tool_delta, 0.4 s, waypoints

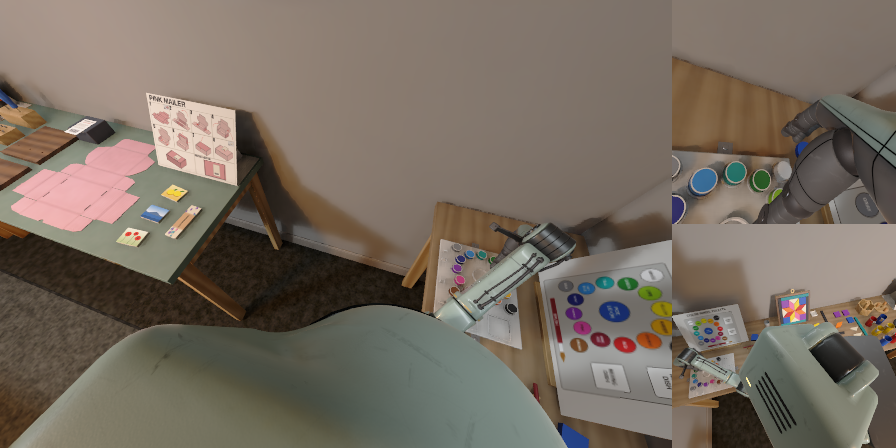R 544 684 362, 0 100 0, 75 0 67, 115, tips 19 -13 147, 30 120 151, 8 123 150, -13 48 80. Base. Camera 765, 0 82 57, 100 0 0

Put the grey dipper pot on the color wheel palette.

R484481500500499500492t500507501i500497499m500495500r500500500 B500500500
